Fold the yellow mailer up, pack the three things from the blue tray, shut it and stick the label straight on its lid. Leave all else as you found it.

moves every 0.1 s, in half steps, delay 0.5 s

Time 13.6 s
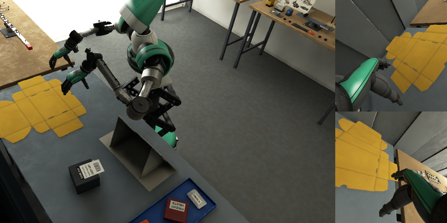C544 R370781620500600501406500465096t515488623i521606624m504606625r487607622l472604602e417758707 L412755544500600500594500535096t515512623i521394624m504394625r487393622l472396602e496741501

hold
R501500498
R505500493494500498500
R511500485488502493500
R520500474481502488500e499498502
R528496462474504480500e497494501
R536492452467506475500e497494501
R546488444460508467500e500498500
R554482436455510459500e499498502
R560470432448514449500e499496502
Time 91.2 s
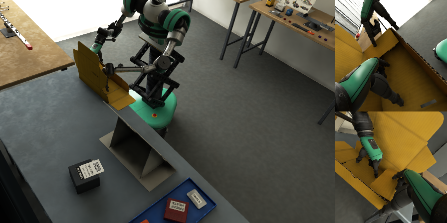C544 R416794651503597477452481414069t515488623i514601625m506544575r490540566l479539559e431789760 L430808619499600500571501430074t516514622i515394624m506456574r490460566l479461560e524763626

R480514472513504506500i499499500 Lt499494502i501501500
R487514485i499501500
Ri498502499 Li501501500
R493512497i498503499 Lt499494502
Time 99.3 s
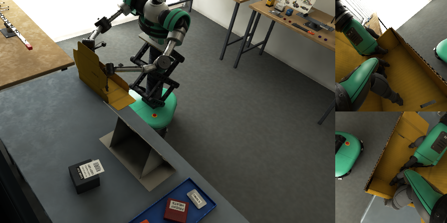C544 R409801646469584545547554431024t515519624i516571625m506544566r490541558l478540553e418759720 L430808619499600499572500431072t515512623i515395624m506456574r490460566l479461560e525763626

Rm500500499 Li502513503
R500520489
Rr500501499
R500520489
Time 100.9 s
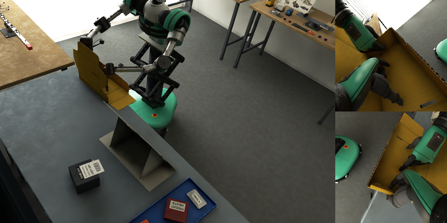C544 R408801647473588539551547428002t516533621i517556621m506545563r490543556l478541551e416760724 L430808619499600499572500431072t515512623i515395624m506456574r490460566l479461560e525763626

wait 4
R490520498495502496500t503528489i503483492l501501499
R489520500482502486500t502521493i502489496 Lt500485504
R488520502476502481500t501517495i501494498
R488520502474502480500t502513496i501497499
R491520500472502479500t501511497i499501501
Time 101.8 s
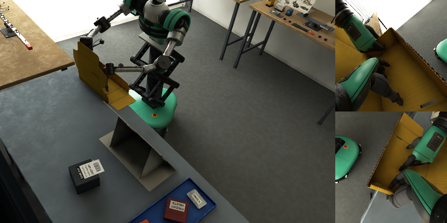C544 R408801647473588539550547428002t516533621i517556621m506545563r490543556l478541551e416761724 L430808619498600499572501430072t515513623i515395624m506456574r490460566l479461560e524763626

R490518502472504479500t501511497i499504502
R489520504480504485500t501511497
Rt501512497i500503501
Rt501512497 Lt500486503
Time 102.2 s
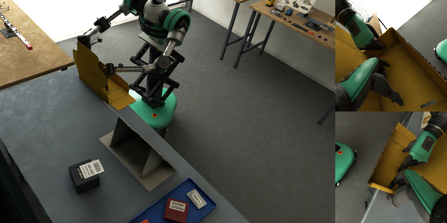C544 R408801647484596523555528422002t515533622i518553620m506546561r490544556l478542551e414765732 L430808619498600500572501430072t515513623i516395624m506456574r490460566l479461560e525763626

Rt501511497i500502500
hold
hold
hold
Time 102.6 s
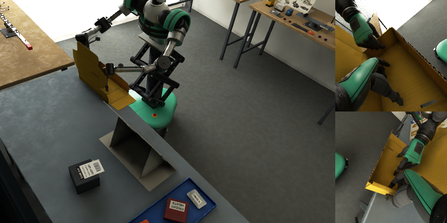C544 R409801646492599509557512419008t515529623i517557622m506547563r490544556l478542551e414769737 L430808619498600499572501430072t515512623i516395624m506456574r490460566l479461560e524763626

Rt501511498
Ri500501501
Lt499485504
R489522506498502495500t501509498i500502501m500498500l500500501
R489516506495502491500t501499500i499509502m500498503r500498503l501499503
R486510507493504491500t500486501i498519502m500497508r500497507l500498503
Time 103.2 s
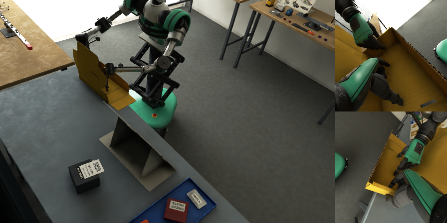C544 R409801646492599510557512419010t515529623i517559622m506547563r490544556l478542551e414769738 L430808619499600499572501430072t515513623i516395624m506456574r490460566l479461560e524763626

R486506507491504490500t500481501i498522502m500496511r500498506l501498505
R486504507491502492500t500483500m500495509r500499505
R487506505491502492500m500497508l500499502
R488490503495502491500m500499507r500500502l500500502 Li501514503
R488450503m500499506r500500502l500500502
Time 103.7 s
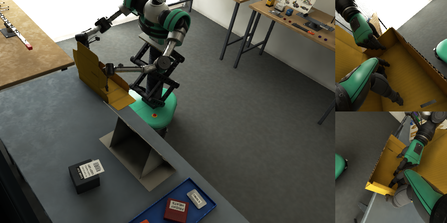C544 R409801646494599508558510419014t515527624i516566624m506547563r490542557l479541552e414769738 L430808619499600499572501430072t515512623i516395624m506456574r490460566l479461560e524763626

R489422500498510495500r500500502
R493428495498530495500m500500499r500500502l500500502
R495462496500548491500m500500498 Li500513503
R493486495500562489500m500500498
